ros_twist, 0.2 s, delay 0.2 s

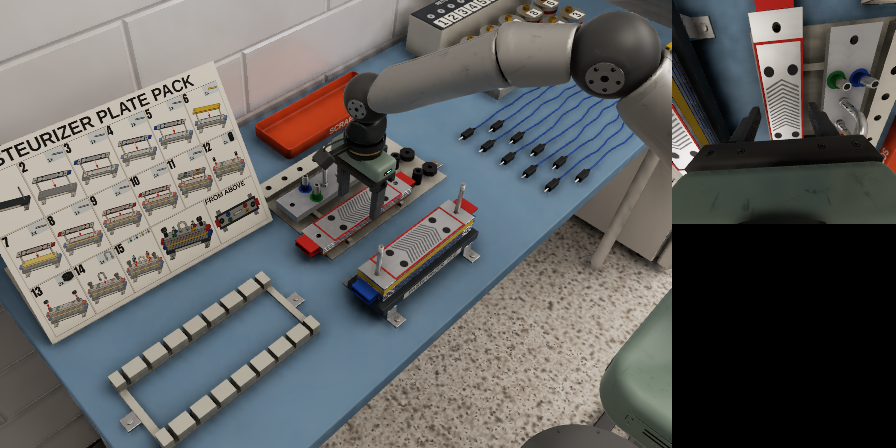R 623 206 914, 0 0 -100, 100 0 0, 68. Base. Camera 95 825 1724, 47 -50 -73, -70 -71 4

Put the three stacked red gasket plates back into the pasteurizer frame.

twist: {linear: {x: 0.000, y: 0.000, z: -0.021}, angular: {x: 0.00, y: 0.00, z: 0.00}}
gripper: {position: 0.068}
cmd_vel: {linear: {x: 0.000, y: 0.000}, angular: {z: 0.00}}
